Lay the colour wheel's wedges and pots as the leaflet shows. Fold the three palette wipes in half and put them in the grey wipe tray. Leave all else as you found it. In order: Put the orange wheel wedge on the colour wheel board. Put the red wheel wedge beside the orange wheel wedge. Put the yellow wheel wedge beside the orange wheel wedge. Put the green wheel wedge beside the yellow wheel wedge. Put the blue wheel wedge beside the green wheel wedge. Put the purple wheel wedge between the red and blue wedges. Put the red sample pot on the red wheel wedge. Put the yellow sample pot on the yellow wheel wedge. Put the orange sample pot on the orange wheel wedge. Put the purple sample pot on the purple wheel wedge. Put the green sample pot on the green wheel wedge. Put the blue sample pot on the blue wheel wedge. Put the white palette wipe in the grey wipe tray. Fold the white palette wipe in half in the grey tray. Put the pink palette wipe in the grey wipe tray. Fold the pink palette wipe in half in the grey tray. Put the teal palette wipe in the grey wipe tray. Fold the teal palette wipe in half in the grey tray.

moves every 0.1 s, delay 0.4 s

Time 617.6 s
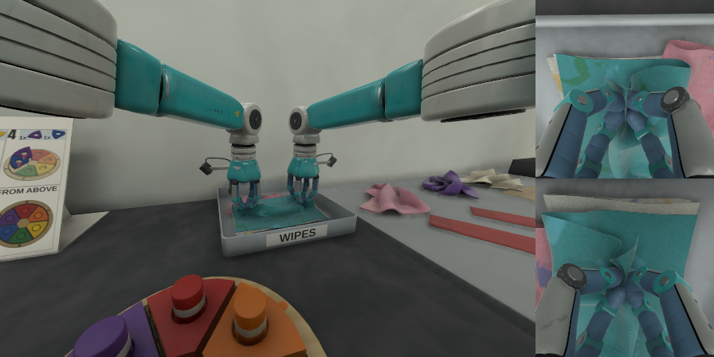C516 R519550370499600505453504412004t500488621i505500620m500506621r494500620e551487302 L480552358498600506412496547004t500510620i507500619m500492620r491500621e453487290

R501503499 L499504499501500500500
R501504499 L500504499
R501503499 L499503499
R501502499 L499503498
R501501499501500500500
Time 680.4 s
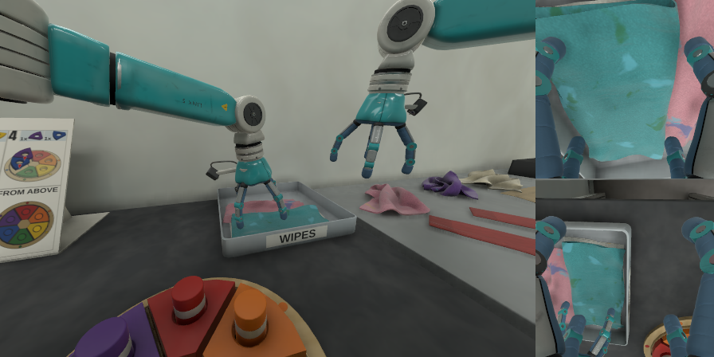C516 R546518342496599514453510412119t500433623i566500623m500566623r434500623e608469292 L491548351514598511420504560123t500568623i568500624m500432624r431500623e434483294

L495482495500500502500
L494483493500499502500
L487483489
L481482484501498502500
L476483479501498502500
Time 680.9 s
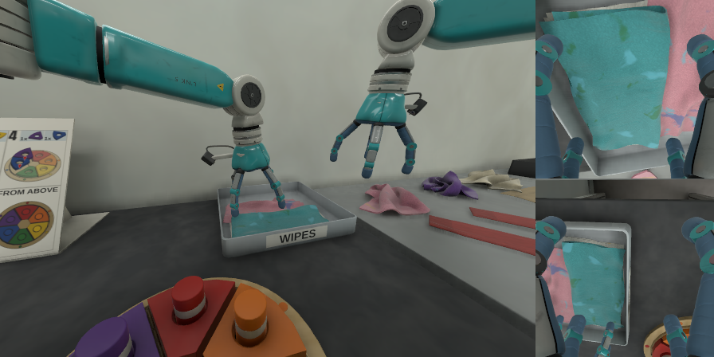C516 R546518342496599514453510412119t500433623i566500623m500566623r434500623e608469292 L489540349510599512419502559125t500570623i569500624m500431624r430500623e431478294

L473486476500498502500
L470488476500498502500
L470488476500498502500
L471487475500498501500
L472487475500498501500
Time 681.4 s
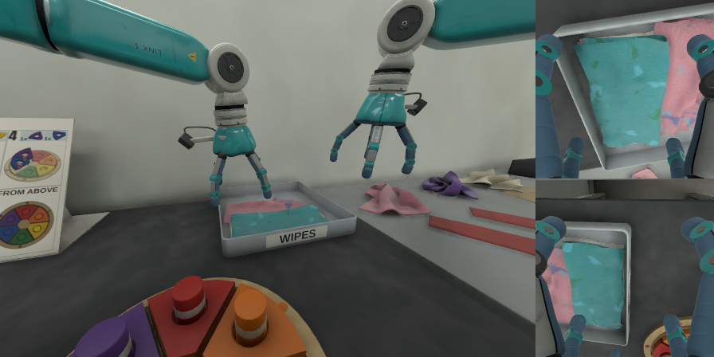C516 R546518342496599514453510412119t500433623i566500623m500566623r434500623e608469292 L480532342507599513417498556125t500569623i569500624m500431624r430500623e420470293

L472487476500498502500
L471487476500498502500
L471488476500498502500
L471488476500498502500
L472488476501498502500
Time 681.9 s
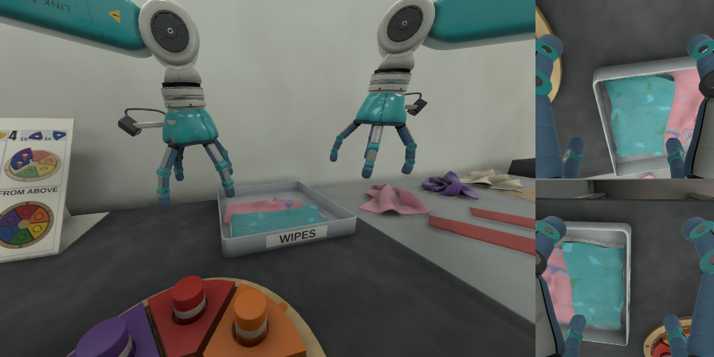C516 R546518342496599514453510412119t500433623i566500623m500566623r434500623e608469292 L464526329504599514415496553125t500569623i569500624m500431624r430500623e401463287

L472487476
L472487476500498502500
L472488476500498502500
L473488476500498501500
L473488477500498501500
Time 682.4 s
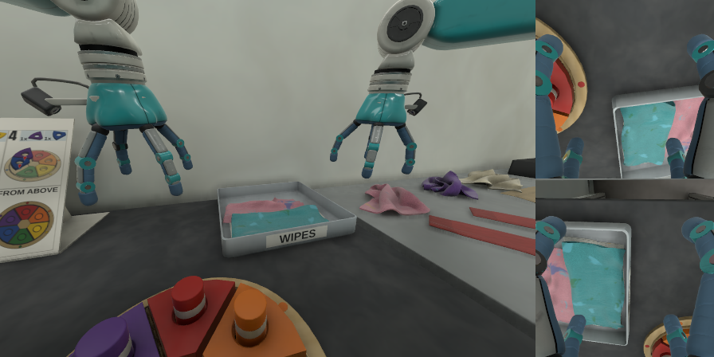C516 R546518342496599514453510412119t500433623i566500623m500566623r434500623e608469292 L449519316500599516414492550125t500569623i569500624m500431624r430500623e385458278

L477490481500498502500
L482491484
L487493489
L491495493
L495497495500499501500
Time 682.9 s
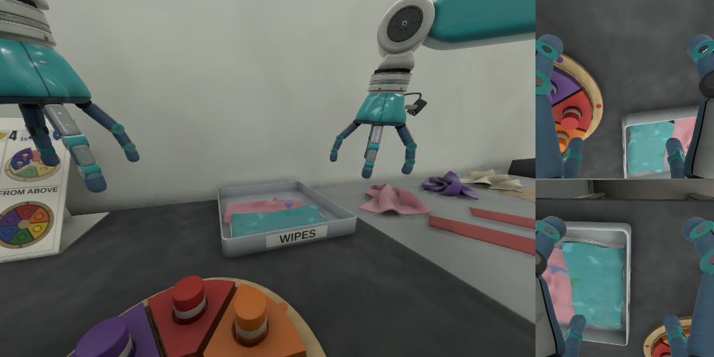C516 R546518342496599514453510412119t500433623i566500623m500566623r434500623e608469292 L434513304497599516412489547125t500569623i569500624m500431624r430500623e372454264

hold
hold
hold
hold
hold
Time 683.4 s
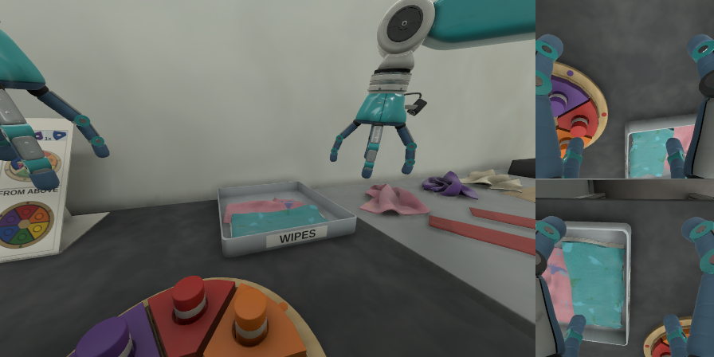C516 R546518342496599514453510412119t500433623i566500623m500566623r434500623e608469292 L429511300495599516412488545125t500569623i569500624m500431624r430500623e367453257

hold
hold
hold
hold
hold
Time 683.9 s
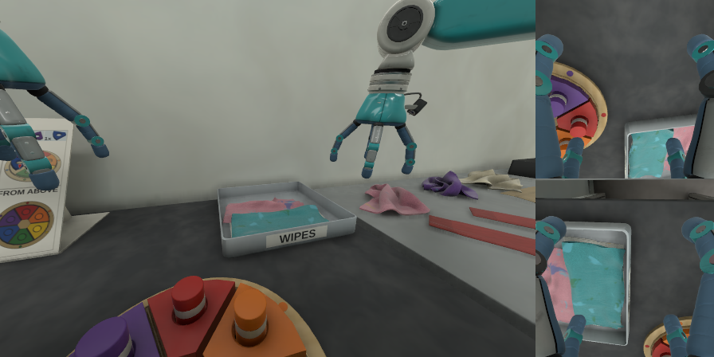C516 R546518342496599514453510412119t500433623i566500623m500566623r434500623e608469292 L429511300495599516412488545125t500569623i569500624m500431624r430500623e367452257

hold
hold
hold
hold
hold
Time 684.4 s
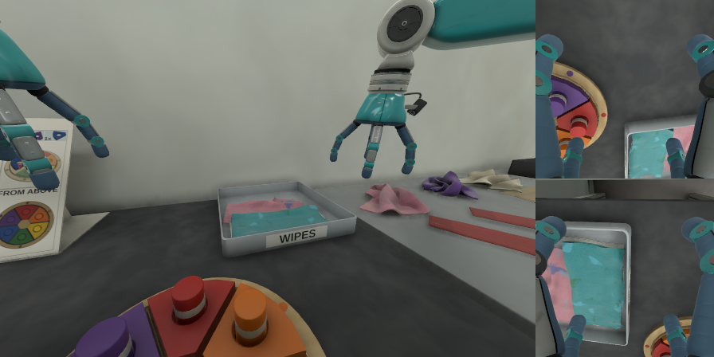C516 R546518342496599514453510412119t500433623i566500623m500566623r434500623e608469292 L429511300495599516412488545125t500569623i569500624m500431624r430500623e368452257

done
